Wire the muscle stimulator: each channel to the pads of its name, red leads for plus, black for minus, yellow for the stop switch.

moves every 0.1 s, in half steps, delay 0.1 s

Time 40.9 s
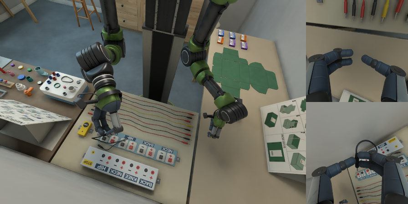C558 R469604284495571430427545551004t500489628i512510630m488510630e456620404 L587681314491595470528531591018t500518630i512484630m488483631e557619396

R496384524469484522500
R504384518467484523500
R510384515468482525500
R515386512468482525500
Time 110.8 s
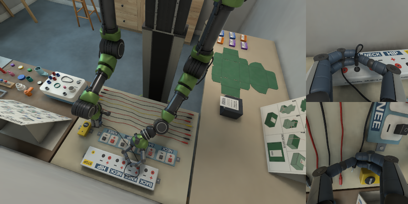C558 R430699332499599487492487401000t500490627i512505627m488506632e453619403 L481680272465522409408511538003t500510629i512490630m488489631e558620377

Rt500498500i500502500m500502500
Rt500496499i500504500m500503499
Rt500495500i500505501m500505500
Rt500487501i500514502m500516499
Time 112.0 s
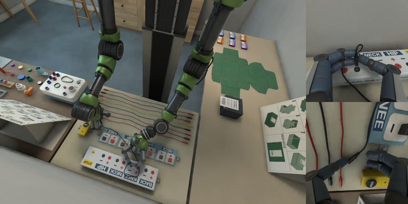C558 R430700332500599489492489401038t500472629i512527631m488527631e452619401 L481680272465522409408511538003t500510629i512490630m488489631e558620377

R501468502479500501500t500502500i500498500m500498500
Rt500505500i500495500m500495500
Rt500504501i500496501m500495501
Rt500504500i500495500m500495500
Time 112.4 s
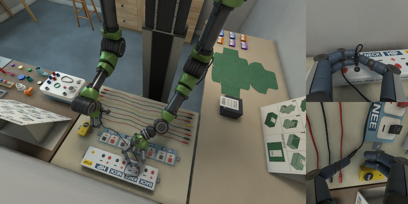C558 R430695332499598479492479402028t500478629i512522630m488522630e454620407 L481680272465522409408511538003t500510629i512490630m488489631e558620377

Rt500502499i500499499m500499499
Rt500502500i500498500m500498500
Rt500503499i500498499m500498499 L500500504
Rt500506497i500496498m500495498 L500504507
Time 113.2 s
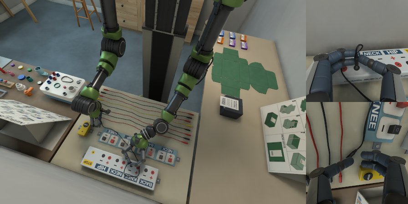C558 R430695332499598479492479403015t500484629i512517630m488516630e454620407 L481681272465522409408511538003t500510629i512490630m488489631e557620376

L499508498
L500506500
L500506504
L501506506
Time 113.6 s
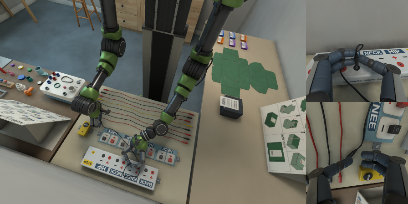C558 R430695332499598479492479402017t500483629i512517630m488516631e454620407 L481683271465522409408510538003t500510629i512490630m488489631e556620375

hold
hold
L501502502
hold
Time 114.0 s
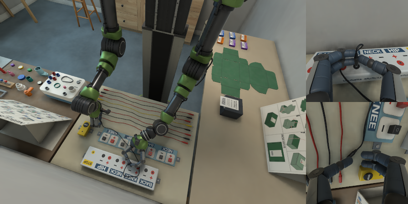C558 R430695332499598479492479403017t500483629i512517630m488516631e454620407 L481683272465522409408510538003t500510629i512490630m488489631e556620374

hold
L501502502t500490494i500508496m500509495
L501506502t500484489i500513493m500514492
L502514503t500480484i500516490m500518489
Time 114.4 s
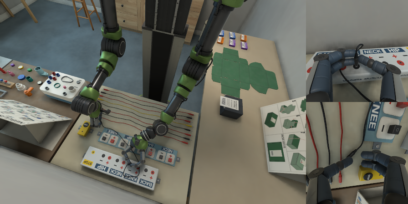C558 R430695332499598479492479403017t500483629i512517630m488516631e454620407 L481684272465522409408510538003t500510629i512490630m488489631e556620374

L503522505i500516490
L503526505i500515490
L504532507t500485489m500520489
L508532509m500521488
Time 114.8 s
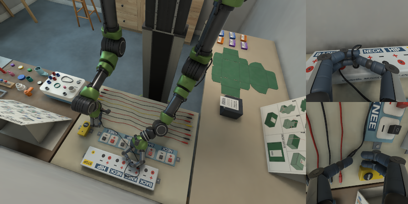C558 R430695332499598479492479403017t500483629i512517630m488516631e454620407 L480685271464522409408511538000t500504624i512497628m488487631e555619372

hold
L512518511
L512506511t500491494i500507495m500517490
L512498511t500497499i500502499m500506498
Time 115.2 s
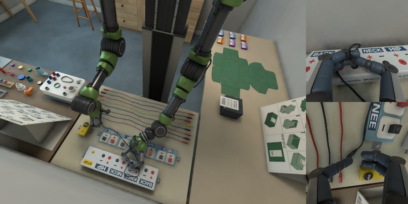C558 R430695332499598479492479403017t500483629i512517630m488516631e454620407 L479686271464521409408511538000t500502622i512498627m488487632e554619371

L511496510t500501500i500499500m500499500
Lt500502500i500498500m500498500
Lt500503499i500497499m500497499
L509498506t500503499i500495499m500496499
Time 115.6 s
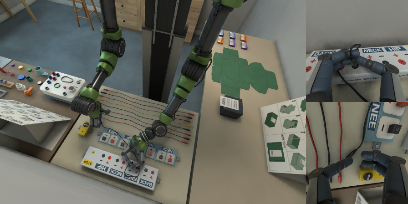C558 R430695332499598479492479403017t500483629i512517630m488516631e454620407 L480685271465523409408511538000t500504624i512497629m488486633e555619373

Lt500509502i500488500m500495498
Lt500511505i500486501m500498499
Li500487501m500501499
Li500492501
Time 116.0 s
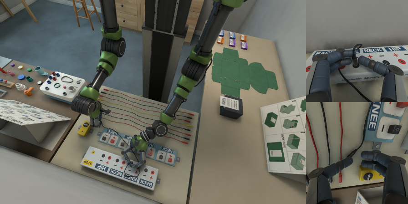C558 R430695332499598479492479403017t500483629i512517630m488516631e454620407 L481685271465523409408510538012t500513626i512487629m488481631e555619373

Lt500501502i500499501
Lt500500501i500503500
L500498500
L499498498i500503500
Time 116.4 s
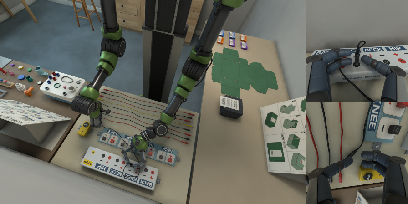C558 R430695332499598479492479402017t500483629i512517630m488516631e454620407 L481685272465523409408510538019t500517629i512481630m488483631e555619373

hold
hold
hold
L501494502488500507500
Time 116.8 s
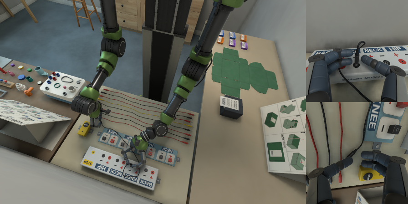C558 R430695332499598479492479403017t500483629i512517630m488516631e454620407 L481685271465522409408510538017t500517629i512484630m488483631e555619373

L501490502479500511500t500496500i500504500m500505499
L503490501479500511500t500495500i500505500m500506499
hold
Lt500495500i500505500m500505500
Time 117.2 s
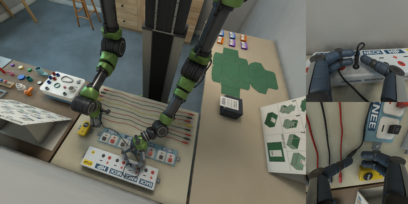C558 R430695332499598479492479403017t500483629i512517630m488516631e454620407 L481684271464513408408509538011t500515629i512486630m488486631e554619371

Lt500495500i500505500m500505500
Lt500501500i500505500m500499500
Lt500492494i500505496m500506496
Lt500484487i500511492m500512492
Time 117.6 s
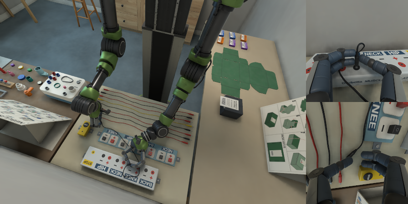C558 R430695332499598479492479403017t500483629i512517630m488516631e454620407 L481684271464511407408509537006t500512630i512490631m488489631e553619370

Lt500478482i500515489m500517489
L504500502t500480484
L505500504t500482486
L505502504t500486490
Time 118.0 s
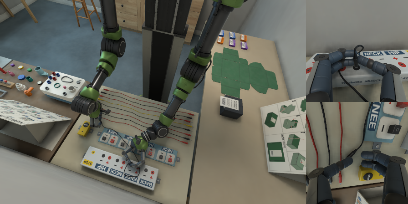C558 R430695332499598479492479402017t500483629i512517630m488516631e454620407 L481684271464511407408509537000t500506624i512494629m488488630e553619370

L505508504t500487491
L504518507
L505530508
L506538510
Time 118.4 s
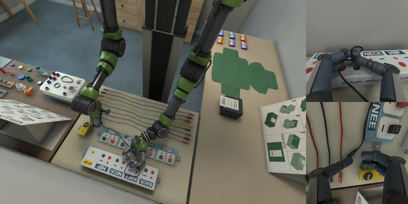C558 R430695332499598479492479403017t500483629i512517630m488516631e454620407 L481684271464510407408509537000t500505623i512496628m488488630e553619369

L509544511
L513542513
Lt500488493i500510494m500519488
L518516517m500517489
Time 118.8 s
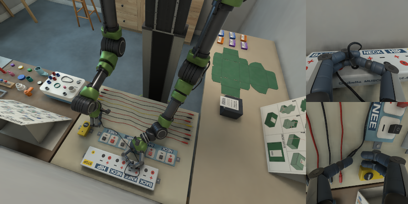C558 R430695332499598479492479403017t500483629i512517630m488516631e454620407 L479687270463509407408509538000t500503622i512498626m488491630e549617364

L517506515m500516490
L516498514t500494497i500504497m500511493
L514492510t500505503i500493501m500500497
L514492510t500514506i500486503m500492499
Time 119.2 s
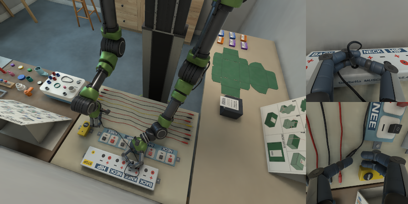C558 R430695332499598479492479403017t500483629i512517630m488516631e454620407 L480687270464511407408509537000t500503624i512498628m488492631e551618366

Lt500515506i500486503m500491499
Lt500514504i500489502m500492499
Lt500506502
Lt500501500i500498500m500499500
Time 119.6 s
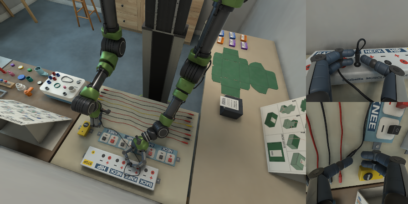C558 R430695332499598479492479403017t500483629i512517630m488516631e454620408 L482686272464511407408509537016t500517630i512485631m488484630e553619369

hold
Lt500498499
L501496502
L501490502
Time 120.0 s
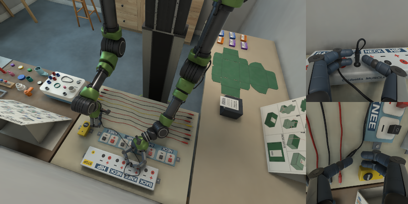C558 R430695332499598479492479402017t500483629i512517630m488516631e454620407 L481686271464511407408509537019t500519630i512483631m488483630e552619369

L501484502
L500486500
hold
hold
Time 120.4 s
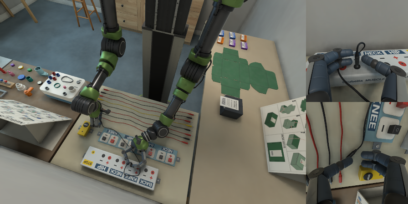C558 R430695332499598479492479403017t500483629i512517630m488516631e454620407 L481684271464511407408509537018t500518629i512483631m488483630e553619370

Lt500496500i500504500m500504500
Lt500495500i500505500m500505500
Li500505500
Lt500495500i500505500m500505500
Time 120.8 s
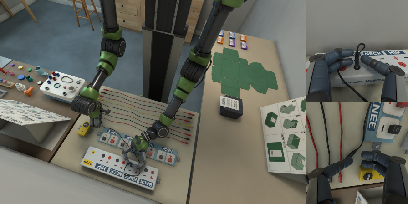C558 R430695332499598479492479402017t500483629i512517630m488516631e454620407 L481684271464511407408509537013t500515629i512485631m488486630e553619370

Lt500495500i500505500m500505500
Lt500495500i500505500m500505500
Lt500499500i500501500m500501500
Lt500492494i500506496m500506496
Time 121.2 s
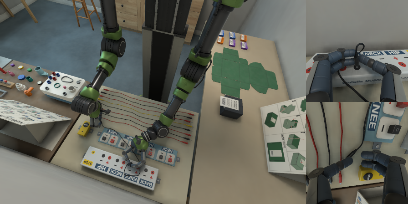C558 R430695332499598479492479403017t500483629i512517630m488516631e454620407 L481684271464511407408509537004t500511630i512490631m488489631e553619370

Lt500484487i500512492m500512492
Lt500479481i500517488m500517488
Lt500483486i500513491
L499500503t500487491i500510494m500519488
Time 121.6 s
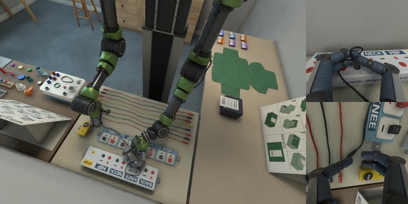C558 R430695332499598479492479402017t500483629i512517630m488516631e454620407 L481684271464511407408509537000t500503623i512497626m488490630e553619370

L500508504t500490495m500511495
L501522506i500510496
L501534506t500489494i500511495m500511495
L504536507t500488492i500512494m500512493
